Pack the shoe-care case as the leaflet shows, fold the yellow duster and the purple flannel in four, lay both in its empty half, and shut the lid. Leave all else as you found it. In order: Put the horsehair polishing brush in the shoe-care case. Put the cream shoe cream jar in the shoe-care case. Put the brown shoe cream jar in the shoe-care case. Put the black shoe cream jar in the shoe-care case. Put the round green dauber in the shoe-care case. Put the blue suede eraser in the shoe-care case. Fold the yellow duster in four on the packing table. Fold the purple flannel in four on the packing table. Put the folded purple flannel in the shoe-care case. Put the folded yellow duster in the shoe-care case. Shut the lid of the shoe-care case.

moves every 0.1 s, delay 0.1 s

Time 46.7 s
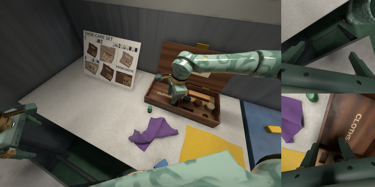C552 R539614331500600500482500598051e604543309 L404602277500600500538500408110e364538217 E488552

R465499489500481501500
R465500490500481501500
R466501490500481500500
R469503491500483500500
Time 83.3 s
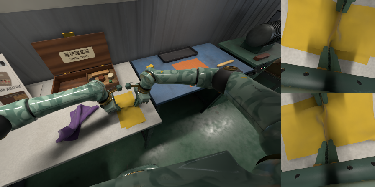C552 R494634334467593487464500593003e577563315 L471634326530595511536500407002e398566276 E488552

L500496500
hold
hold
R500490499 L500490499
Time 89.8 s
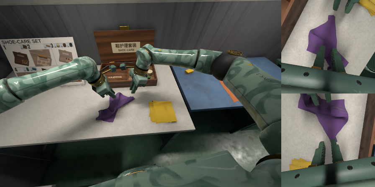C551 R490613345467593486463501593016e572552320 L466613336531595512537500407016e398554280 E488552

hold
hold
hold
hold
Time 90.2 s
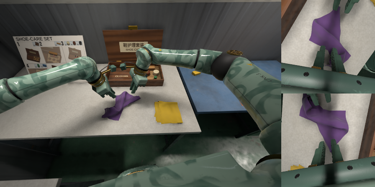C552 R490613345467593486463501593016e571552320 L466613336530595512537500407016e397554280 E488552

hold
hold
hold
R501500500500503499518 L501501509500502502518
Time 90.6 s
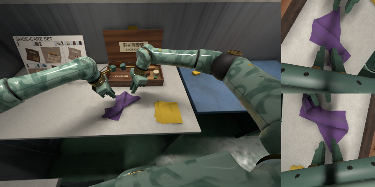C552 R490613345467593486463501593016e572552320 L466613336530595512537500407016e397554280 E488552

R501500500499507498500 L502504518499504503500
R502500501499512497500 L504509527498506505500
R503501501499515496500 L503513530498507506500
R503501501499517495500 L502516521499505504500
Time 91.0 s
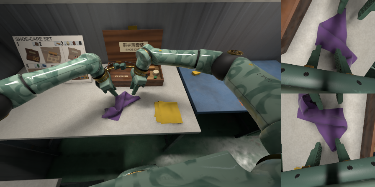C552 R490613345469594490478503597034e572551319 L467617346525597507529499404034e408555286 E488552

R503501501499518495500 L501516510500502502500
R502500500499518495500 L500510502
R503501500498517495500 L500503500
R503501500498517494500
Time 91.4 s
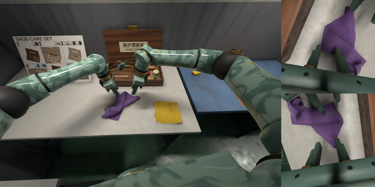C552 R491614345473596495504506600034e572551320 L468621349523597506527499404034e412557288 E488552

R503501501499518494500
R503501501499518495500
R504501501499517495500
R504501501498517495500
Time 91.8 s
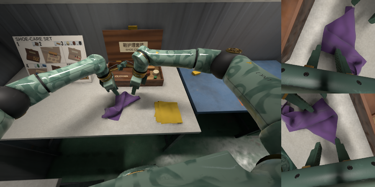C552 R493615346480598499530507595034e570550320 L468622349523597506527500404034e412557288 E488552

R503500500498518495500
R503500500499518495500
R503500500499517495500
R504501500499517494500
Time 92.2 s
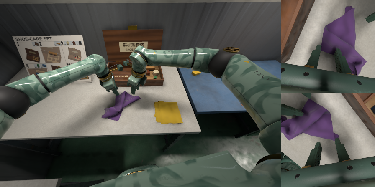C552 R494615346487599501554506584034e568549320 L468621349523597506527500404034e412557288 E488552

R504501500498518494500
R503501500498518495500
R503501500499517495500
R503504499499516495500
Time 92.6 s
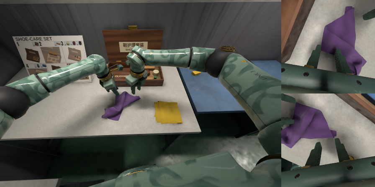C552 R496616347495600501574503567034e565549321 L468621349523597506527500404034e412557287 E488552

R503507499499515495500
R502512499499511497500
R501515500500506498500
R501511500
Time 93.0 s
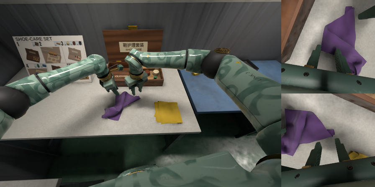C552 R496620346500600500584500554034e562551320 L468621349523597506527500404034e412557287 E488552

R501504499500500500500
R500500499
hold
hold
hold
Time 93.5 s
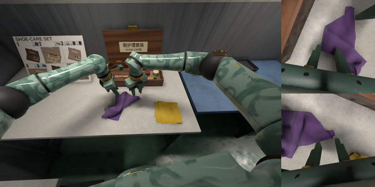C552 R496622347500600500584500554034e562552320 L468621349523597506527500404034e412557287 E488552

L499500500
R499499499
hold
hold
hold
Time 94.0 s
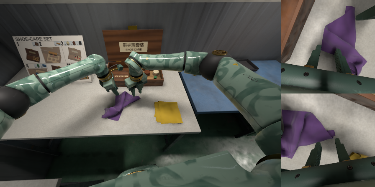C552 R496621346500600500584500554034e562552320 L467622349523597506527500404034e412557287 E488552

R499510500 L501510498
R497522500 L502521497
R497528500 L502527497
R497526501 L502525498501501500500
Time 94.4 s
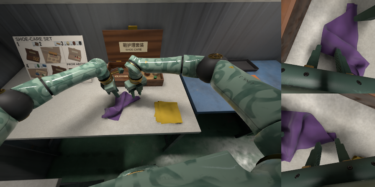C552 R495629347500600500584500554034e560556319 L468629348523597506527499404034e413561287 E488552

R498521500 L502522498
R499516499 L501516498
R500508499 L500508499
hold
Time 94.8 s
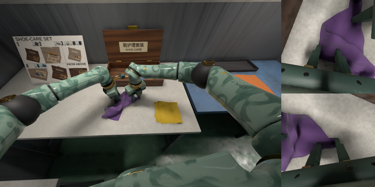C551 R495635347500600500584500554034e558560318 L468635348524597507527500404034e415565286 E488552

R501503500500501500500
hold
hold
R500503500500500500490 L500502500500500500490
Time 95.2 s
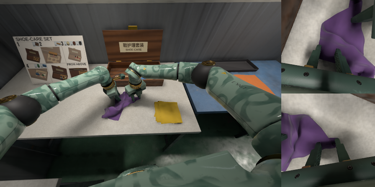C551 R495635347500600500585500553034e558560318 L468635348524597507527500404034e415565286 E488552

R500502500500500500490 L500502500500500500490
R501502500500500499490 L500501499500500501490
R501502500500500499490 L500501499500500501490
R501501500500500500492 L500501500500500500492
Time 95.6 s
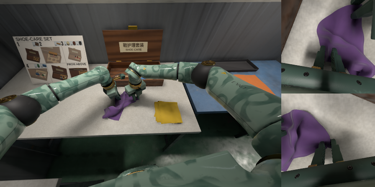C551 R495635347500600500584500553015e558560318 L468635348523597507527501404014e415565286 E488552

R501501500500500500493 L500501500500500500493
hold
L500500500500500500495
R501497499 L500496500
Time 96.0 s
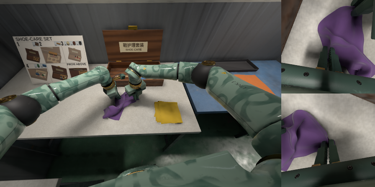C551 R495635347500600500584500553006e558560318 L468635348523597507527501404002e415565286 E488552

R501494499 L500493500
R500494500500500500495 L500494499
L500497499
hold
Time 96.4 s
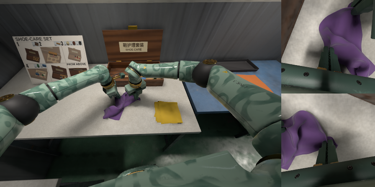C552 R495633347500600500584500554002e558559319 L468634348523597507527501404002e414564286 E488552

hold
R501489499 L500489500
R500476499 L500477500
R500463500501500500500 L500464500
R500456498500499500500 L501457498499500500500
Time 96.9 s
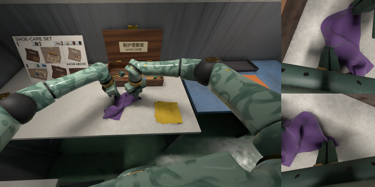C552 R495627347500600500584500553002e560554320 L468627348523597507527501404002e412560287 E488552

R501452495500497500500 L500453495e489471503
R502452489500495499500 L498453490499501501500
R502456479500490499500 L497456482499502502500
R503461471499486499500 L495461473499503502500
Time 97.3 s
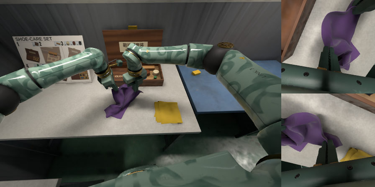C552 R495608344500600501581499558002e564542321 L468608345522597507526501404002e406548287 E488552

R504468464499483500500e512484500 L493468465498503503500
R504474460499482500500 L492474460498504504500
R505478458499481500500 L492477457498505505500
R505479457499481499500 L492478455498505505500
